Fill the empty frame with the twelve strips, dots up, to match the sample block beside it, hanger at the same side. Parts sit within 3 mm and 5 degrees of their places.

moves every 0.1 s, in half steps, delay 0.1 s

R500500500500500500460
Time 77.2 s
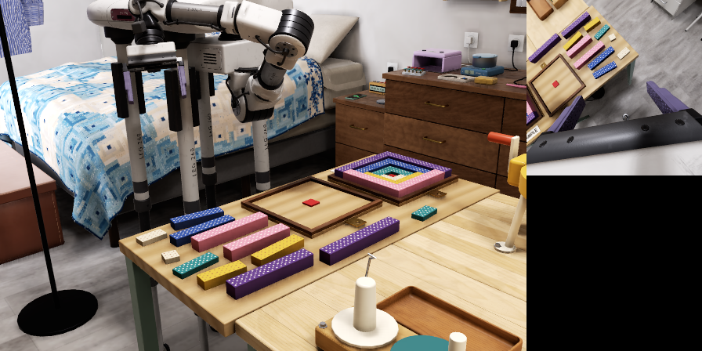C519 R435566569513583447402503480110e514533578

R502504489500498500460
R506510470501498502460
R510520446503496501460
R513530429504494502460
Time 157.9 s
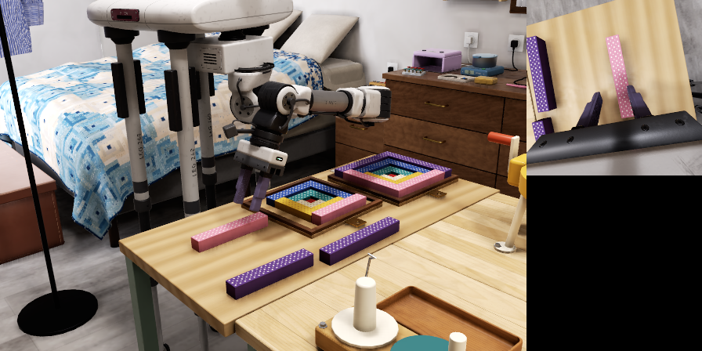C519 R480616518468591475437499578045e562581594

R473522491
hold
hold
hold
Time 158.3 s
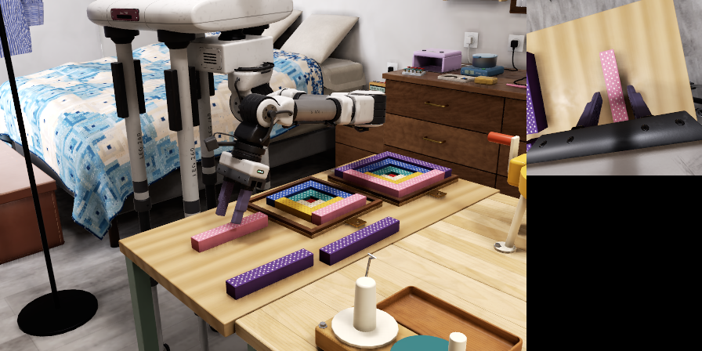C519 R474620517468591475438499578045e561581592

R502510499
R500520500
R500522500
R500518500
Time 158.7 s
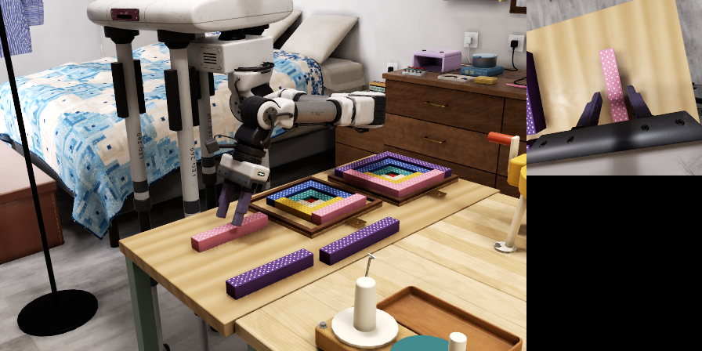C519 R475622517468591475438499578045e561583592

R500512500
hold
hold
hold
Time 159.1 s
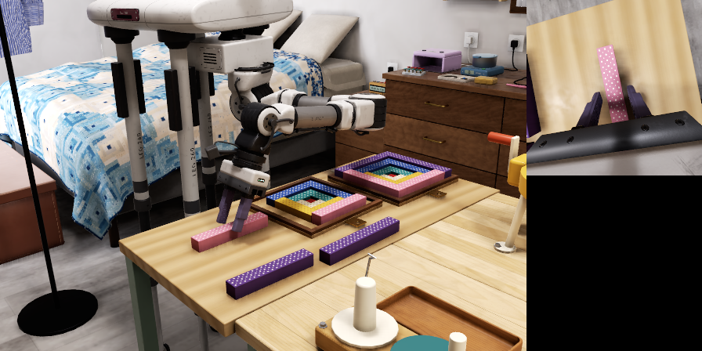C519 R474624517467591475438499578045e561584592

R500500500500500500460
R500500500500500500460
R500500500500500500460
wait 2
R500500500500500500465
hold
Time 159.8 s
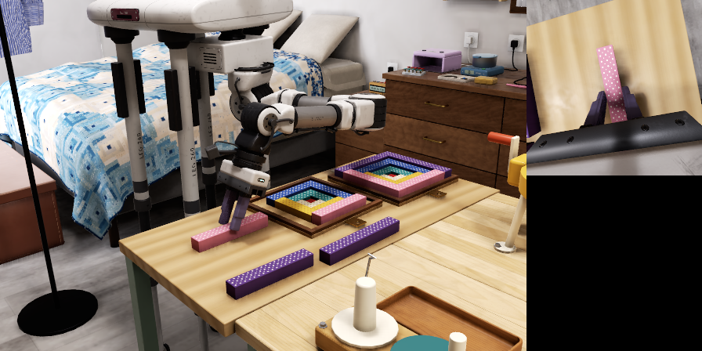C519 R474624517467591475438499578029e561584592

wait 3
R500462500
R503430501500498500500
R508434505500488500500
R515462509500476500500
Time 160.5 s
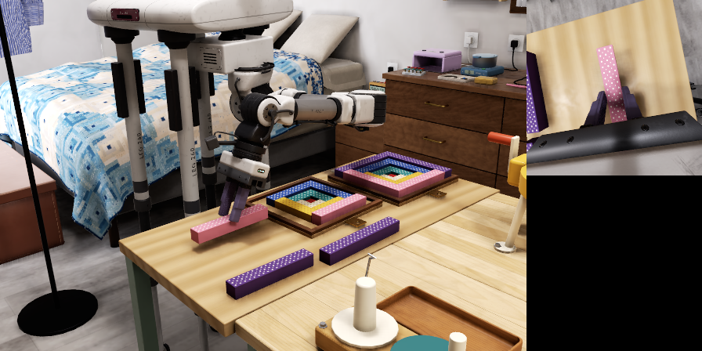C519 R475615517468591474437499577029e561578593

R521480510500468500500
R525488512500462500500
R526494514500460500500
R528496513500460500500
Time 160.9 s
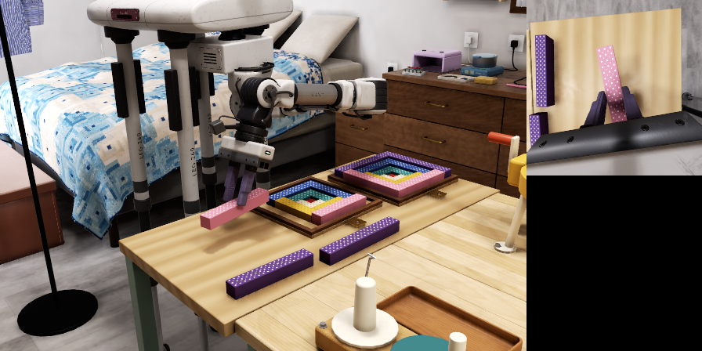C519 R479611519474591468422499563029e562574596

R528496513500460500500
R529496515500460500500
R527496516500460500500
R527496516500460500500
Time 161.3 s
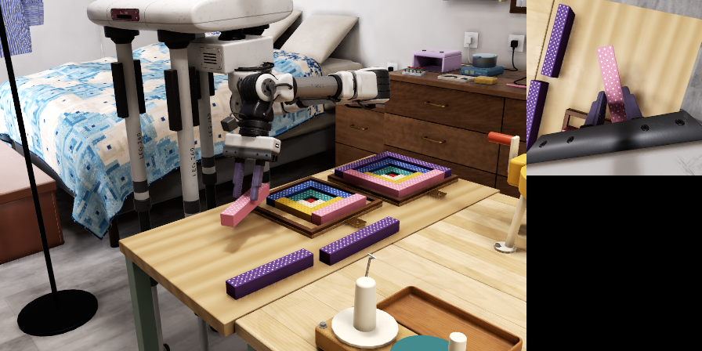C519 R485610522486591461406500534029e565567602

R526498514500460500500
R528500513500460500500e500482512
R529500515502460499500e501486509
R527500516500460500500e499482510
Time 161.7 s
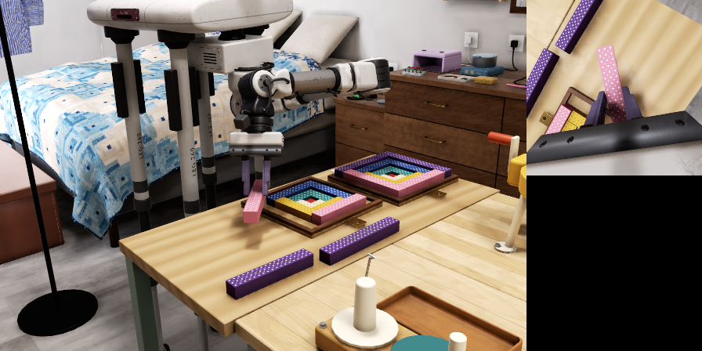C519 R491610525497591459400500505029e565563605

R527502516500460500500
R527504516500460500500
R527504516502460499500
R527504516502460499500
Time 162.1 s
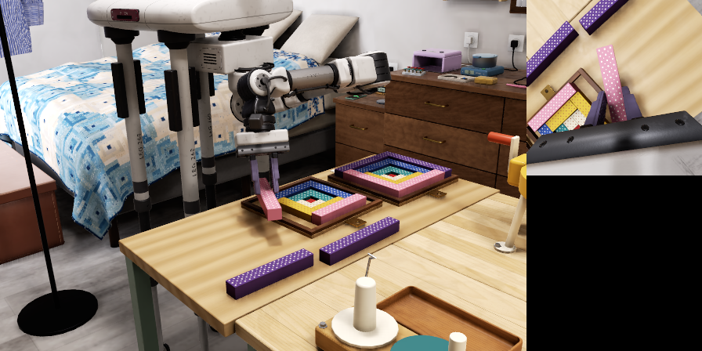C519 R497611528510591460403500476029e564559606

R528504517500460500500
R528506517500462500500
R525506517500464500500
R521508515500466500500
